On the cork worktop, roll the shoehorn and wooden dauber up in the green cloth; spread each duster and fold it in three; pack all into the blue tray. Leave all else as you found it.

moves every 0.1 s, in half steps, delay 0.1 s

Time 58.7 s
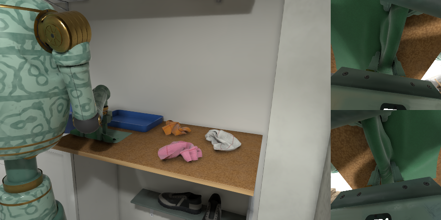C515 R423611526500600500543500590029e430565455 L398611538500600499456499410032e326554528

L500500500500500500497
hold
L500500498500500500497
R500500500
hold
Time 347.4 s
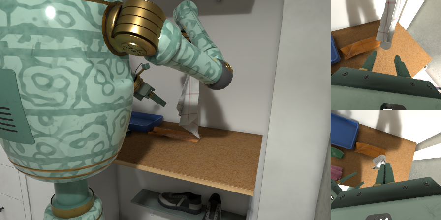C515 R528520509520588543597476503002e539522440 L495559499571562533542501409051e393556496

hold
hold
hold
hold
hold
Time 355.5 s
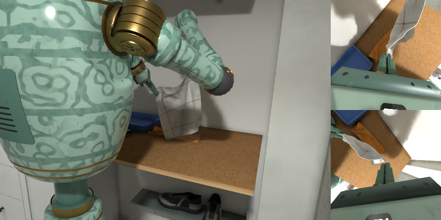C515 R527528510520588543574458552002e539526437 L487552524551580530507532405002e392533519

R498510502495478488500e494510499 L481466518516514523500
R498510500495480490500 L485468515512512523500
R498508500495480490500 L489470513512512523500
R500508502497478490500e492510501 L489468513512514525500
R498508502497480490500e490512501 L489468513512514525500
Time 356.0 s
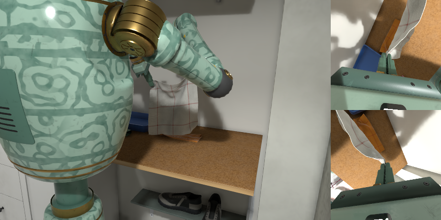C515 R527531510520588542558455568002e539528436 L483543529538585536487543411002e395522524

R496508502495480490500e492510501 L489468513512514525500
R496508502495482490500e492508503 L491472511512512523500
R498506502497484492500e494510501 L493474511510510521500
R498504500497488494500 L495478508508508517500
R498504500497490494500 L497482506505506514500
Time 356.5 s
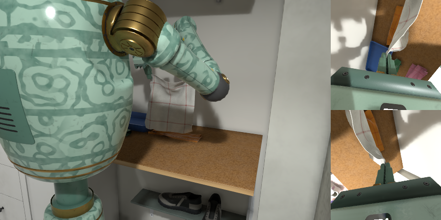C515 R527533511520588543542453578002e536531436 L481536532523588541467547418002e401510527

L496488502505504508500
hold
R498500498500498500500
hold
R500498500
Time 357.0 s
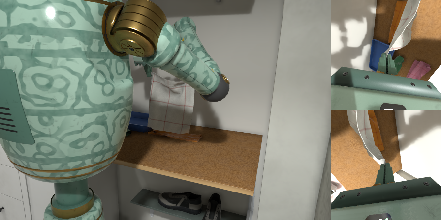C515 R526534511520588543537453580002e536531436 L480534533520588543463547420002e403506527

hold
hold
hold
hold
hold
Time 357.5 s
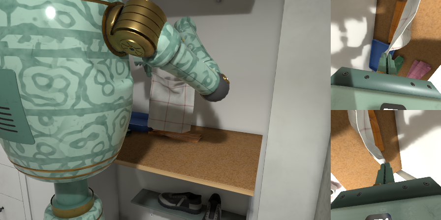C515 R526534512520588543537453580002e536531436 L480534533520588543463547420002e403506527

hold
hold
hold
R500500498
hold
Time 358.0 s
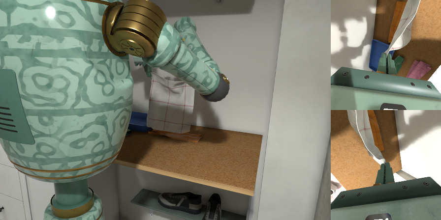C515 R526534512520588543537453580002e536531436 L480534533520588543463547420002e402506527

hold
hold
hold
hold
R503508506e486514503 L499508508
R507520511e474526504 L497516516
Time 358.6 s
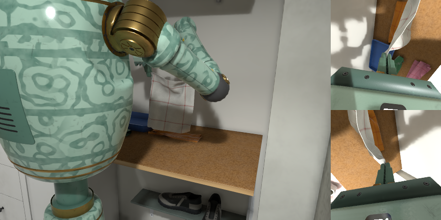C515 R527534511520588543537453580002e536531436 L480534533520588543463547420002e402506527

R509528515 L498524520
R509532513 L498528518
R507536507e472534496 L495532512
R504538502e467538493 L494534505
R497542492e471538486 L492540495498502500500
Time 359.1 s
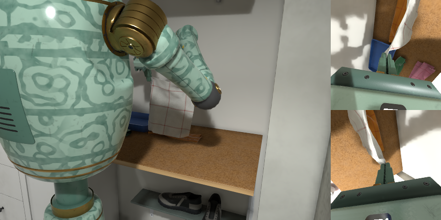C515 R529542515520588542537453580002e529538436 L479541538520588543463547420002e400512527

R493544485498500500500 L489546487
R490544479 L486544481498500502500
R490544477496500500500 L486542477496500502500
R488540473494500503500 L486540473496500502500
R485538469494500503500 L485538469496500502500
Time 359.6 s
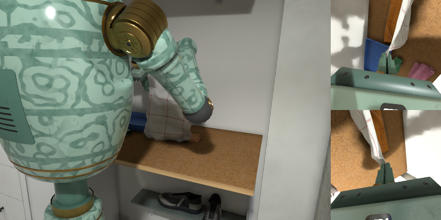C515 R527554511519589541538455581002e523548431 L477552534519589541462545419002e397519525

R485536467494500503500 L485536467494500503500
R483536465494500503500 L483534465494500503500
R483534463494500503500e497518466 L483534465494500503500
R483534465494500503500e499516466 L483534465494500503500
R485534467494500503500 L483534465494500505500
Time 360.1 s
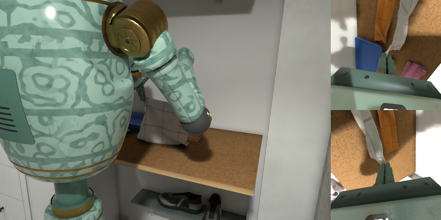C515 R523564502517592536539460583002e521554422 L472562526518591537461541417002e394525523

R485536467494500503500 L483536465494500505500e493526489
R485536465494500503500 L485536467492500503500
R485534467492500503500 L485534467492500503500
R485534467492500503500 L483534467494500503500
R483536467492500505500 L483536465494500503500
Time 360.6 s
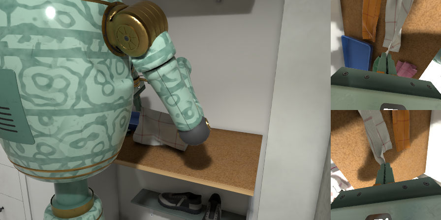C515 R519574493515594531540465585002e519558414 L468572517515594531460534415002e392531521

R483534467494500505500 L485536465494500505500
R485532467494500503500 L485534465492500505500
R485534467492500503500e491508471 L485534467492500503500
R483536469492500503500e492508473 L483536467492500503500
R483536469492500505500e487510471 L483536467492500503500
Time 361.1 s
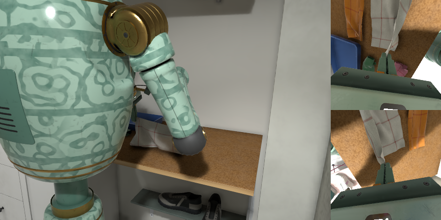C515 R515583484512596526541472587002e515562406 L464582507512596525459528413002e390536518

R485534467492500505500e487510471 L483536467492500505500
R487534467492500503500 L485536467492500505500
R485536467490500503500 L485538467492500503500
R483538467490500505500 L485540467490500503500
R485536469492500505500 L483538467490500505500
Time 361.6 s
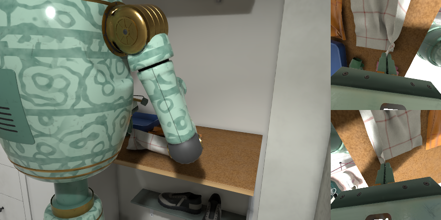C515 R511593475509598518541480589002e511565398 L460592498509598518459520411002e388542514

R485536469492500505500 L483536465492500505500
R485534469492500503500 L485534467492500503500
R485532471492500503500e490502477 L485534469492500503500
R486530473492500503500 L485532471494500503500
R485530471494500503500e474506478 L487530471494502503500
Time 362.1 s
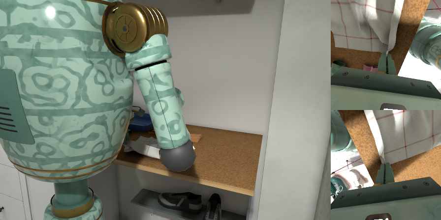C515 R507602468505599512542487590002e507566391 L456601491506599511458513410002e385546509

R488526473496500502500e462510477 L488526473494502503500
R490522477496500502500e468508483 L488522477496500502500
R492516483496500500500 L492516483
R495510490 L495510488498500500500
hold
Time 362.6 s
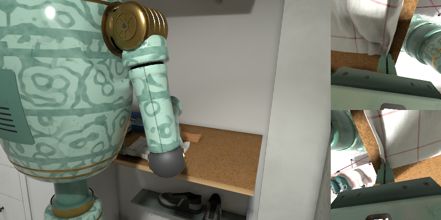C515 R504609461503600507542492590002e500568386 L452609483503600507458508410002e384550506

hold
hold
hold
R500500496502500500500 L496500498502500500500
R497500494504500498500 L492500497504500498500
R495500490508500497500 L490500495508500497500
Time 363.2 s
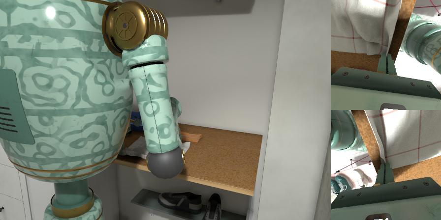C515 R504610460504600508542491590002e499568385 L452609483504600508457509410002e383550506

R495500490510500495500 L488500495510500497500
R495500488510500495500 L486500495510500495500
R495500490510500495500 L486500495512500495500
R495500490510500495500 L488498495512500495500
R497498490510502495500 L488498495510500495500
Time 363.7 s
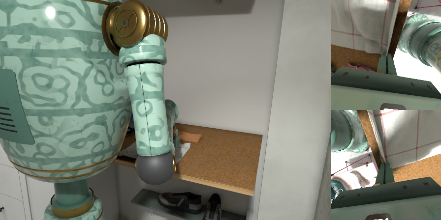C515 R502610458507598517542482589002e493568378 L449609481508598517458519411002e380551505

R497498492508500495500 L490500497508500497500
R497500494506500495500 L492500499506500497500
hold
hold
L498500500
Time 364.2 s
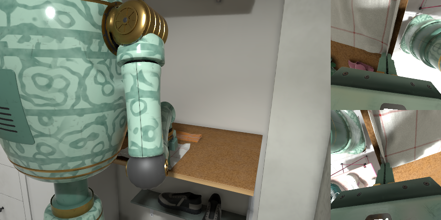C515 R501610456510597522541476588002e489567373 L447609481511597522459524412002e378552503

hold
R502500498500500500538 L498500500500500502538
hold
hold
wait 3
R500498500 L500498500
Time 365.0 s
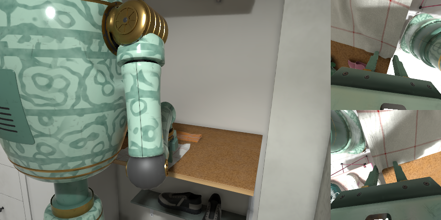C515 R501610456510597522541476588040e489567373 L447609481510597522458524412040e378552503

R500490500498500500500 L500490500
R500480500 L502480502498500500500
R500474500496500502500 L502474502494500503500
R500470500494500503500 L502470502494500503500
R498468500492500503500e542498520 L502468502494498503500
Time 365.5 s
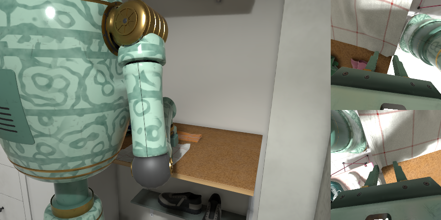C515 R501605456509598520542478588040e491567374 L447605481509598519458521412040e378551505

R498470502492500505500 L505470506492500505500
R506470518492500505500 L512470517492500505500
R515470535492500503500 L521472532492500505500
R523470558490500505500 L531470556492500503500
R529474576490498505500 L538472573490500505500
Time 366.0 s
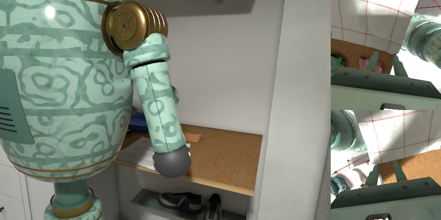C515 R503597461506599513542486589040e503567384 L450597486506599513458514410040e381547509

R531478586492498505500e547482602 L541478581490500505500
R533484581492500505500 L541486577492500503500
R530492574494500505500 L536494571494500503500e523488506
R528500568496500502500 L532502566494500503500
R528508566496500502500 L530508564
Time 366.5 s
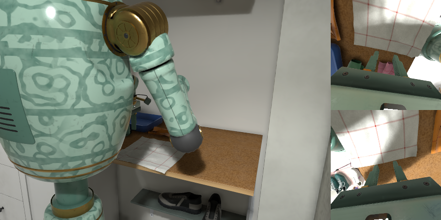C515 R512593483502600505542495590040e514562410 L461593507502600505457505410040e388540514

R528512568496500502500 L530512564496500500500
R528514566496500500500 L529516562496500502500
R525516556498500500500 L527514556498500502500
R520514544500500500500e476486546 L520512544498500500500
R515510533500500500500e479488536 L515510533
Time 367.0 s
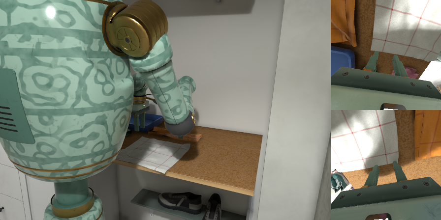C515 R519597500500600500542500591040e510556428 L469596523500600500457500410040e396538514

R508506517 L508506517
L503500506
hold
hold
R502510498 L498512500
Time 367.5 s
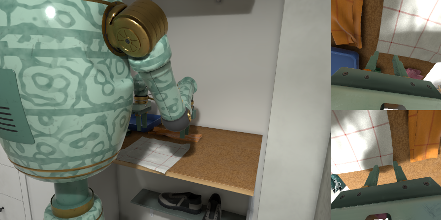C515 R521598503500600500542500591040e507555433 L470597527500600500457500409040e399537514

R504522498e482506502 L498524502
R504530498e472508502 L500532502
R506534497e476506502 L498534504
R504532496 L498532504
R504528498 L498528502
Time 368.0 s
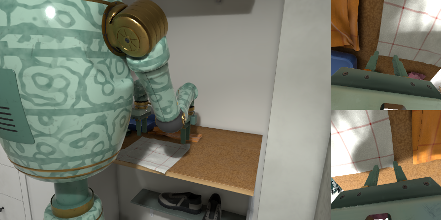C515 R522605503500600500542500591040e503556433 L470605528500600500457500409040e400539512

R502522498 L500520500
R502518498 L500516500
R502514498 L500514500500500500500
R502512498 L498514500
R500510498 L498510500
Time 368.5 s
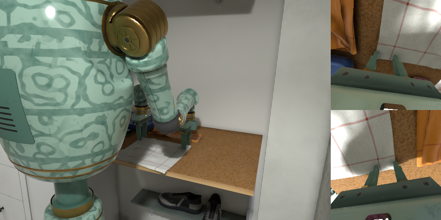C515 R523610502500600500542500591040e500557434 L470610528500600500458500409040e401541510

R500506500 L500506500
R500502500
hold
hold
R500502500 L500502500
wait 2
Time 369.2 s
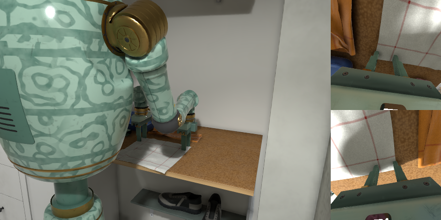C515 R523612502500600500542500591040e500557434 L470611528500600500457500409040e402541510

hold
R502502504 L500502504
R505502508 L503502508
R507502513 L505502512
R508502517 L507502515
R508502517 L508502517
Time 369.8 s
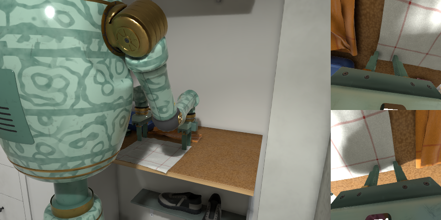C515 R524612504500600500542500591040e500555435 L470611530500600500457500409040e403541510

R507502515 L508502517
R509502515 L507502515
R507502515 L507502515
R507500513 L505502514
R505502512 L503502510
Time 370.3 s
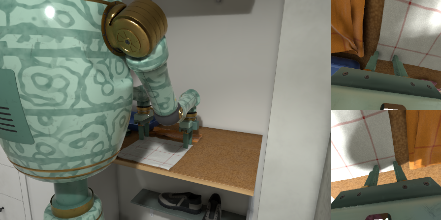C515 R525612508500600500542500591040e501552440 L472611534500600500457500409040e406539510

L503502506
hold
hold
L500502502
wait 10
R502502502500500500495 L500502502500500500495
hold
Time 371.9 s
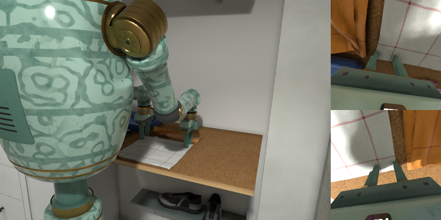C515 R526612509500600500542500591040e501551441 L473611534500600500457500409040e407539510

R500502500500500500495 L500502500500500500495
hold
R500502500502500500495 L500502500500500500495
hold
R500502500500500500495 L500502500500500500495
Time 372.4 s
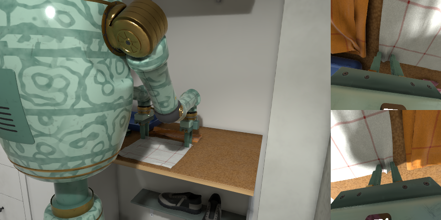C515 R526612509500600500542500591025e501551441 L473611535500600500457500410025e407539510

hold
R500502500500500500495 L500502500500500500495
hold
R500502500500500500495 L500502500500500500495
hold
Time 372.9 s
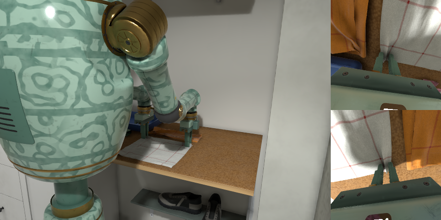C515 R526612509500600500542500591016e501551442 L473611535500600500457500410016e407539510

R500502498500500500497 L500502500500500500497
hold
R500502500500500502497 L500502500500500500497
hold
hold
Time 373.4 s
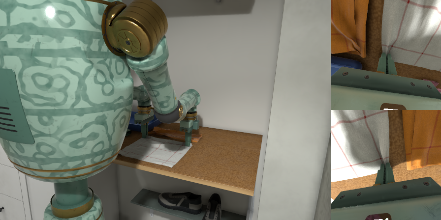C515 R526612509500600500542500591002e501551442 L473611535500600500457500410002e407539510

hold
R497492494502502498500 L497492494502500500500
R495482488504502498505 L495482488504500498500
R495472484504500498500 L491472485504500498500
R492468481504498498500e508520471 L490466481504500498500
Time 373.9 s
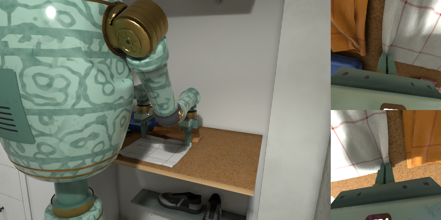C515 R525609508501600502543498590003e501553439 L472609533501600502457502410002e405539510

R490466479504500498500e509520467 L490464481504500498500
R490466479504500500500 L490466479504500498500
R490466479504500500500 L488466477504500498500
R488468475506500497500 L486466475506500499500
R488468473506500497500 L485464471506500499500
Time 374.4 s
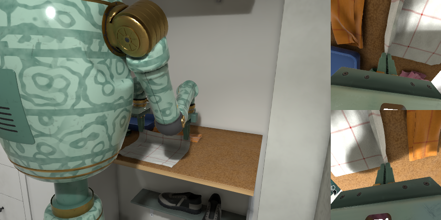C515 R523600502503600506543493590003e502558431 L469600528503600506458507410002e397540513

R487466471504500498500 L487464469504500498500
R487466469504500498500 L485464469504500498500
R485468469504500500500 L485464467504500498500
R485468467504500500500 L483466465504500498500
R485468467504500498500e525504468 L483468465506500499500
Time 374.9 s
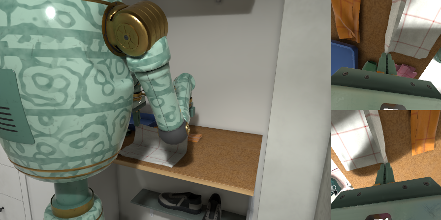C515 R519591494505599511542488590003e505561422 L465590519506599511458512410002e391538516

R485468467506500497500e527502468 L483466465506500499500
R485468467506500497500 L485464467506500497500
R483466467506500497500 L485464467506500497500
R483468467504500498500 L483464465506500497500
R485474467504500498500 L483470463
